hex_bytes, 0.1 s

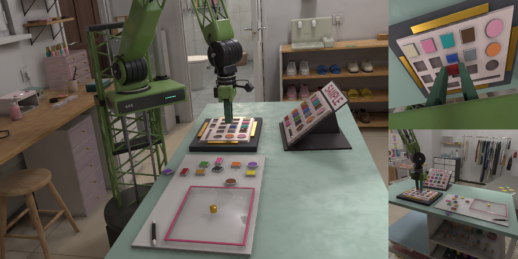R 81 446 1266, -1 100 0, -22 0 -98, 25. Base. Camera 495, -3 34 94, 100 10 0

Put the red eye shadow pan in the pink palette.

820792825800800800FFF800800800
